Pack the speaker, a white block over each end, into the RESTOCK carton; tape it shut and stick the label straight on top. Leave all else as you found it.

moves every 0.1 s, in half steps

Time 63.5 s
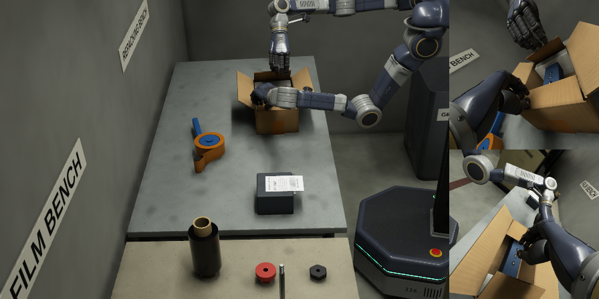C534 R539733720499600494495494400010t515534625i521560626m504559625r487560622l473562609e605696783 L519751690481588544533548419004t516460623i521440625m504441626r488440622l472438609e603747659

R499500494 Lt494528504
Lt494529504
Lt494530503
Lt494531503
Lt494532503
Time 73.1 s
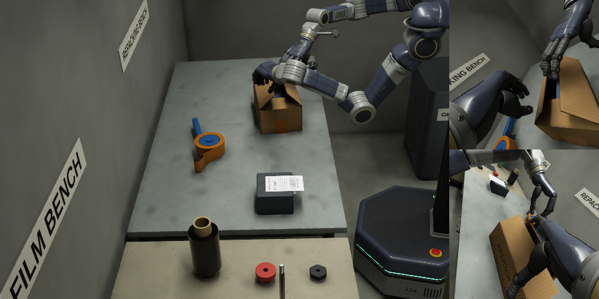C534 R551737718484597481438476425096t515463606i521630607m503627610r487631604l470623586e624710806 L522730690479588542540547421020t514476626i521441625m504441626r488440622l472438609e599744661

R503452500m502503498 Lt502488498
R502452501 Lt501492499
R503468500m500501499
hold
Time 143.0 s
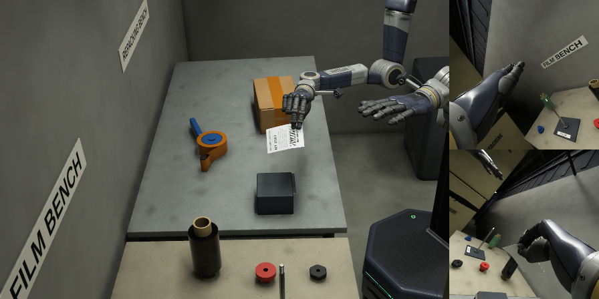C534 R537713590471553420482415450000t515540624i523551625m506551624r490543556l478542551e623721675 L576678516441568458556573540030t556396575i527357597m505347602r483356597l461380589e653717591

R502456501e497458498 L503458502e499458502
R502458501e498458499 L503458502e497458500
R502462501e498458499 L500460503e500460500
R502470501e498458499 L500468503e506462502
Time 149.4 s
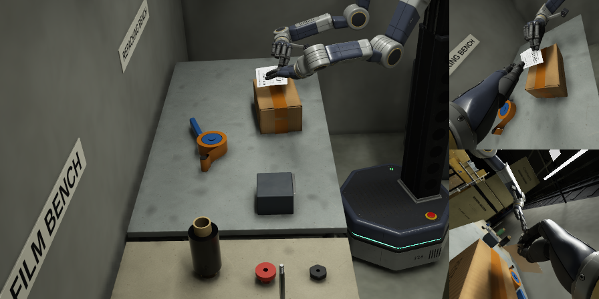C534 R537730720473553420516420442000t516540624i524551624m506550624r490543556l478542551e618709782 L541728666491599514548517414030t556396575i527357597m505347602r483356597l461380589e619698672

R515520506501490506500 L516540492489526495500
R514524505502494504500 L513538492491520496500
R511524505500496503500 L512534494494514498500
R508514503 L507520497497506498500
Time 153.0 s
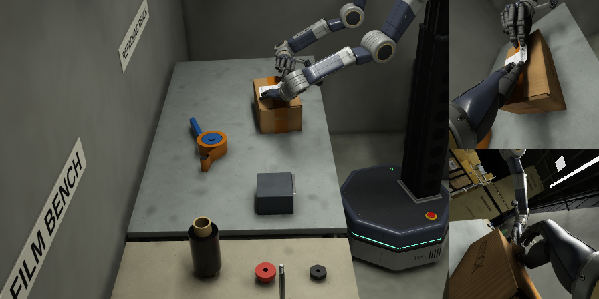C534 R539746722469550419526422442022t516527624i524564625m506564625r490542559l478540553e613708782 L534761690494599512537514408033t556396575i527354593m505342596r483354595l461380589e614697679

Rt499492499r500499504l501500503 L504516501i499503504r499501502
R500498500m500502500r500500504l500500503 Li499503503m499506507r499503504
Rt499498500i500501500r500500502l500500502 Li499503504m499507508
R500498503t499499501r500500502 Li499505505m499509511
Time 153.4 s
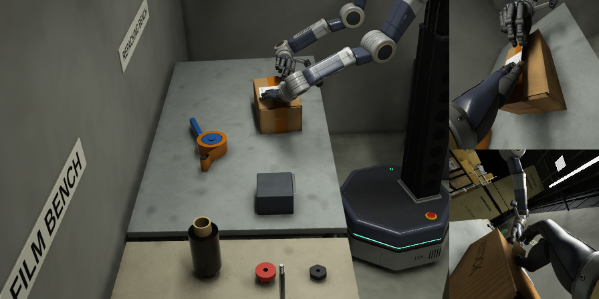C534 R539745722469550419526422442032t515521623i524568625m506568625r490541564l478540557e613708782 L534761690493599513536515408034t556396575i527353593m505342596r483353595l461380589e614696678

R504498508t499500501 Li498506506m499510512
R508500513t500501501r500500502l501500501 Li498506506m499510512
R514500522t500502500r500499501 Lm499509511r499503504
R519498533t501502500r500499501 Li498507508m499510511r499503504
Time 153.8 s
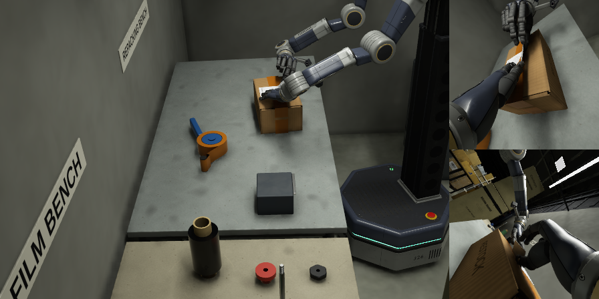C534 R541745724470550419526422443031t513522625i524568625m506568625r490541566l479540559e614708782 L534761691493599514536515408033t556396575i527355594m506342596r483353595l461380589e614697678

R524496542t502502500l500500501 Lm498511512r498503503
R528492547t502499500i500503500m500503500 Li498508509m497513514r498504505
R526488553t501499500 Li498506507m496512513r498504505
R517486552 Li498506507m496512513
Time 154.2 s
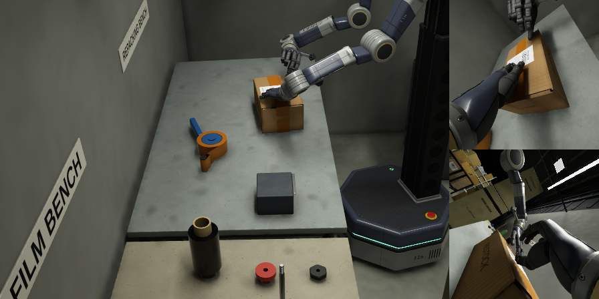C534 R546743735469550419525422442034t515522625i524571625m506571625r490540566l479540560e620710785 L534761691493599513535515408031t556396575i527356596m506344599r482355598l461380589e614696679

R509490533 Li498506507m496513513r499504503
Lm496513514r499503503
L503518495m496514514r499503502
Lm496514515r499504503
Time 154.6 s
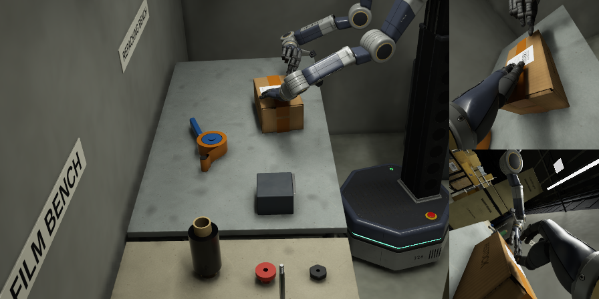C534 R547742738469550419525422442034t515522625i524571625m506571625r490540566l479540560e622711786 L534761691493599514535516408031t556396575i527356597m506344599r482355597l461380589e614696678

Li499506506m496515515
Lm496516515
R500502497 Lm495515515r500502502
R498502496 Lm495516515
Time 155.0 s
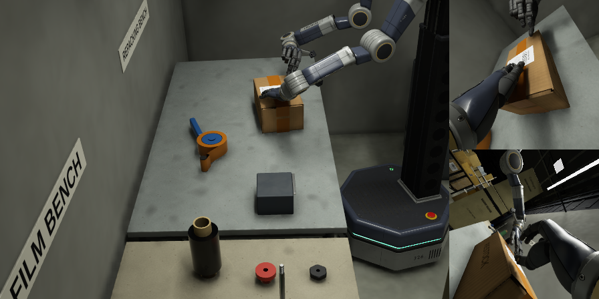C534 R547743737469550419525422443034t515522625i524571625m506571625r490540566l479540560e622711786 L534761691492599514535516408030t556396575i527357597m505345600r482356598l461380588e614696678

Lr500501501
Lm495517516
hold
Lm494517516r501500501
R501488520502498501500t500492500i500508500m500508500 L506506499i498505506m494518516l499498497
R503462558500494500500 L510482510489494492500m494518517r501501502
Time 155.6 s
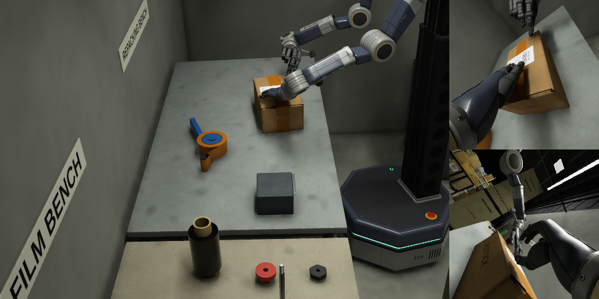C534 R547742739470550419526423442037t515521625i524573625m506573625r490540566l479540560e621711786 L534760692493599514535515408029t556396575i526358598m505346601r482356598l461379588e614697679

R503438576500494500500 L502474526490492493500
R504422567500496500500t500489500i500510500m500511500 L484484543i500499499m497514512r500499500
R506434543t500489500i500511500m500511500 L479506544i501496495m498508506r500499499
R502468518 L488528528i502495495r500499499
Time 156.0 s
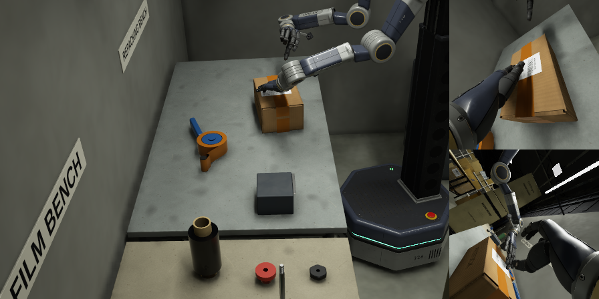C534 R547728752472550418528423443063t515508625i524586625m506586625r490540566l479540560e621711788 L531756699494599512538513408022t556396575i525360601m501359613r482355598l460380588e614697682

L498536513m500501500
L503532507m500501502r500501500
L508516506m501504504
L514490508m502505505r500501500
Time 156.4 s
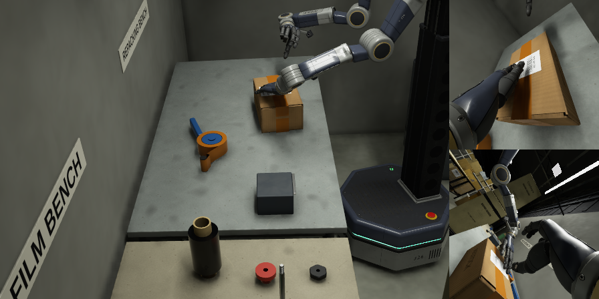C534 R547727752472550418528423443070t515504625i524589625m506589625r490540566l479540560e621711788 L530759700493599513539515409028t556396574i527356597m500350605r483359603l460380588e614697682

L530482509m502506506r499495494
L555488509r499494493
L559504507m503504503
L539524503m504502502r500497496
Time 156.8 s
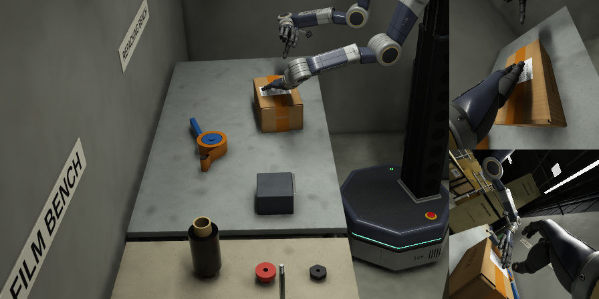C534 R547727753472550418528422443070t515504625i524589625m506589625r490540566l479540560e621711788 L538757702494599510539512409027t556396574i527356597m501353609r482357600l460380588e623703684

L517530500m505502502r500501500
L509526501m505501501
R499500502 L509510501m506502502r500498498
L514488498m507503503r500497497
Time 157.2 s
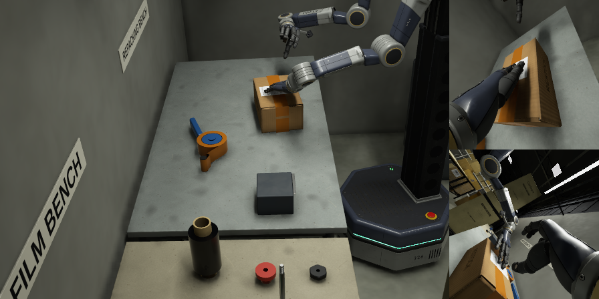C534 R547727752472550418528422443070t515504625i524589625m506589625r490540566l479540560e621711788 L540759701493599512539514409029t556396574i527356597m501347602r483358601l460380588e625704684

L524480487
L537484472m504502503r500497496
L536502469m499498498r499497496
L522524479m497497497
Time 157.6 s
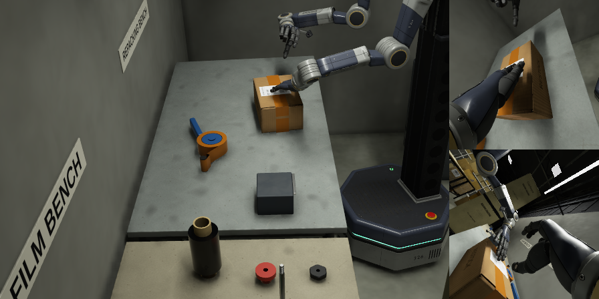C534 R547727753472550418528422443070t515504625i524589625m506589625r490540566l479540560e621711788 L545757697495599510539511408028t556396574i527356597m508349605r483355598l460379588e629706684

L510528490
L502518497m498501501r500498497
L503502502i499503503m497503503r501500500
L507482505i500502501m497504505
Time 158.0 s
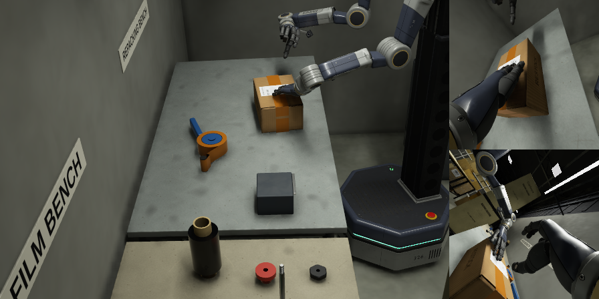C534 R547727753472550418528422443070t515504625i524589625m506589625r490540566l479540560e621711788 L547760696494599511538512408032t556396574i527356596m506344598r482354597l460379588e630706684

L515476513i500502502m497504505
L525482527i500499499m499503503r499498497
L528502530i500499499m501500500
L517522517
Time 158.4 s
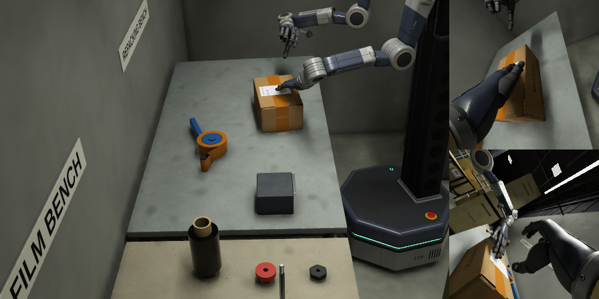C534 R547727753472550418528422443070t515504625i524589625m506589625r490540566l479540560e621711788 L551757700495599509539510408029t556396574i527357597m503348603r482355598l460379588e635708686

L508528506r500498497
L504520501
L504500501r500500499
L503472502m501504505
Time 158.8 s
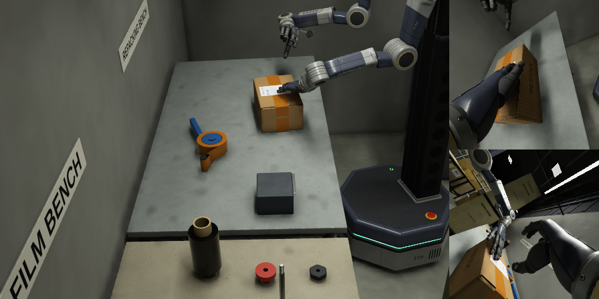C534 R547727753472550418528422443070t515504625i524589625m506589625r490540566l479540560e621711788 L552760701494599511539512409031t556396574i527356596m504344599r482355597l460379588e636708686

L506454492m501504505
L511448474m500501502r500497496
L515450462m500500499l500498497
L516452457
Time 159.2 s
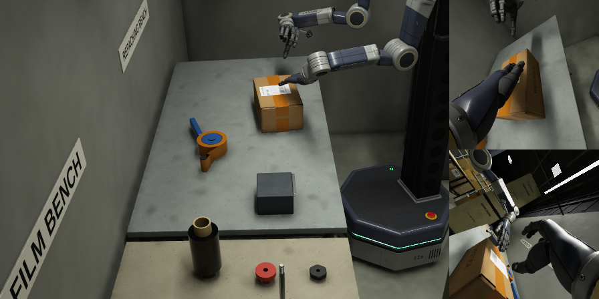C534 R547727753472550418528422443070t515504625i524589625m506589625r490540566l479540560e621711788 L554749696495599509539510408030t556396574i527356596m504347602r483356600l460379588e636708685

L516456457m500498497
L516458457m500497497r499498497
L516460457
L515460454r500497496
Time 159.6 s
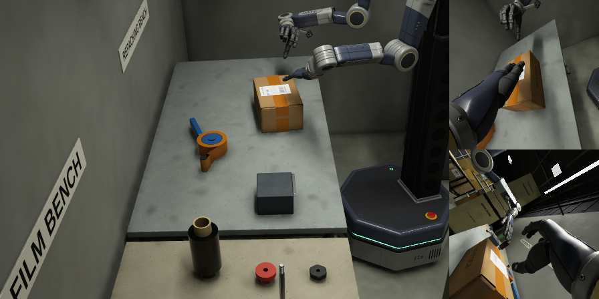C534 R547727753472550418528422443070t515504625i524589625m506589625r490540566l479540560e621711788 L557740687495599509539510408030t556396574i527356597m504346602r482357600l461379588e635708683

L513470465m500499498
L506486485m500500499
L504496498m500501500r500498497
hold
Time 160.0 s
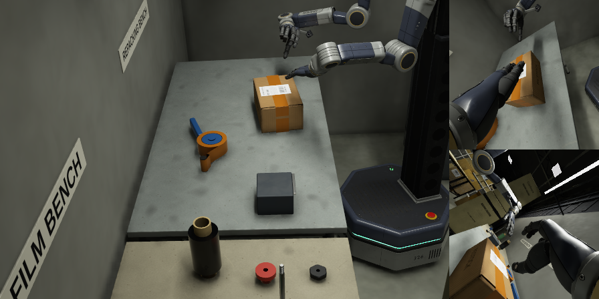C534 R547727753472550418528422443070t515504625i524589625m506589625r490540566l479540560e621711788 L558736682495599509539511408030t556396574i527356597m504346601r483356599l461379588e634707681

hold
L502500501r499497496
hold
R504498501 L500500500
hold
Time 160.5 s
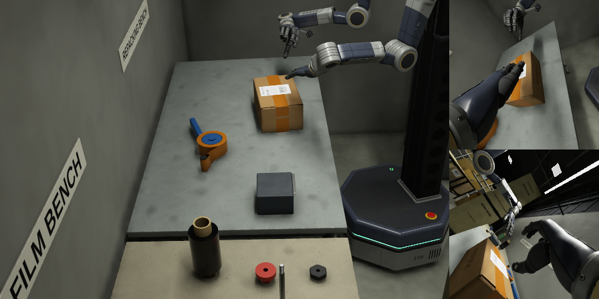C534 R547727753472550418528422443070t515504625i524589625m506589625r490540566l479540560e621711788 L558736682496599509539510408030t556396574i527356597m504347602r482356599l461379588e634707681

Lr500497496
Lr500498497
hold
hold
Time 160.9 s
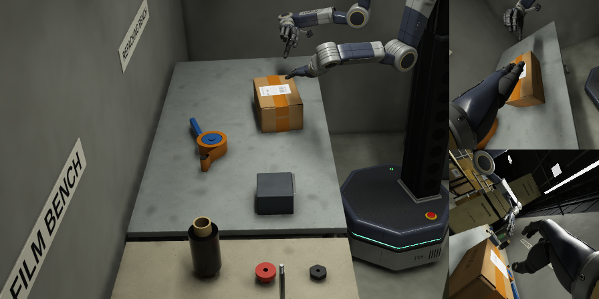C534 R547727753472550418528422443070t515504625i524589625m506589625r490540566l479540560e621711788 L558736682496599509539510408030t556396574i527356597m504347602r483357600l461379588e634707681

Lr500497496
hold
hold
hold
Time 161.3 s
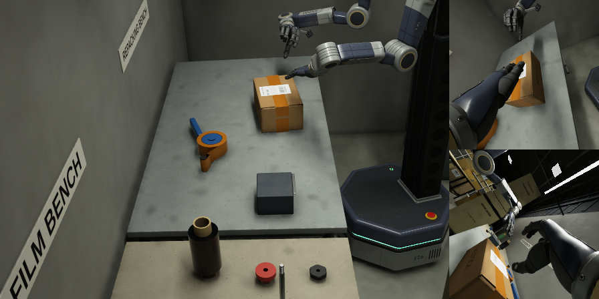C534 R547727753472550418528422443070t515504625i524589625m506589625r490540566l479540560e621711788 L558736682496599509539510408030t556396574i527356597m504347602r483357600l461379588e634707681

done
